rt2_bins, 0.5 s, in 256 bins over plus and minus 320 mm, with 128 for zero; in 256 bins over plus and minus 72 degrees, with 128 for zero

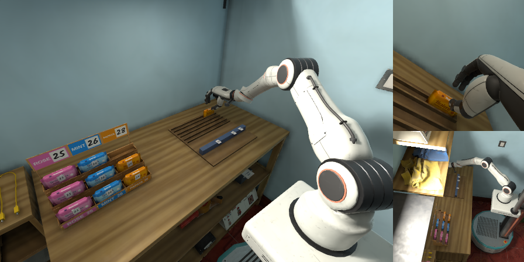R 893 -265 919, 50 5 -87, 86 10 50, 34, tips 21 39 176, 33 94 178, 9 95 177, -14 57 94, -30 55 85. Base. Camera 56 459 1493, 65 -48 -59, -57 -82 4

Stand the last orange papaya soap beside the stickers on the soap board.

0 128 129 127 128 129 128 191 128 128 128 128 128 128 128 128 128 128 128 128 128 128 128 128 128 128
